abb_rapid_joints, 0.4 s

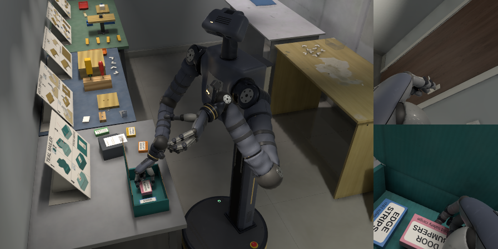R joints 22 22 -63 96 -4 -62 89, 481 -13 37, 7 34 -94, 97 -23 0, 30, tips 15 16 124, 15 77 125, 6 45 63, -10 43 56, -22 41 51. L joints 40 58 1 140 30 -96 141, 502 348 616, 93 -35 -9, -32 -92 22, 96, tips 15 12 123, 21 -106 124, 4 -106 125, -13 -107 122, -28 -104 102. Torso joints 832. Base. Camera 889 1215 1327, -37 -72 -59, -89 47 -1
T_ROB_R: MoveAbsJ [22.4,21.9,-63.3,96.1,-4.1,-61.7,89.4], vmax, fine, tool0;
T_ROB_R: g_MoveTo 30.1;
T_ROB_R: Set_thumb [15.2,15.6,124.2];
T_ROB_R: Set_index [14.6,76.6,125.3];
T_ROB_R: Set_middle [6.3,44.8,62.9];
T_ROB_R: Set_ring [-10.0,43.1,55.8];
T_ROB_R: Set_little [-21.8,41.4,50.8];
T_ROB_L: MoveAbsJ [39.7,58.3,0.8,140.1,30.5,-96.2,140.8], vmax, fine, tool0;
T_ROB_L: g_MoveTo 96.0;
T_ROB_L: Set_thumb [15.0,12.0,123.1];
T_ROB_L: Set_index [21.1,-105.6,124.2];
T_ROB_L: Set_middle [4.0,-106.2,125.3];
T_ROB_L: Set_ring [-12.6,-106.9,121.5];
T_ROB_L: Set_little [-28.2,-104.4,102.2];
Set_torso [831.6];
Set_base [0.0,0.0,0.0];

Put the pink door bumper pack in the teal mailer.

T_ROB_R: MoveAbsJ [21.9,20.6,-63.8,92.5,-5.7,-59.3,90.2], vmax, fine, tool0;
T_ROB_R: g_MoveTo 28.0;
T_ROB_R: Set_thumb [15.1,14.6,124.2];
T_ROB_R: Set_index [14.8,77.7,125.4];
T_ROB_R: Set_middle [6.3,44.9,62.8];
T_ROB_R: Set_ring [-10.2,43.4,55.6];
T_ROB_R: Set_little [-21.4,41.5,50.8];
T_ROB_L: MoveAbsJ [39.7,58.3,0.8,140.1,30.5,-96.1,140.8], vmax, fine, tool0;
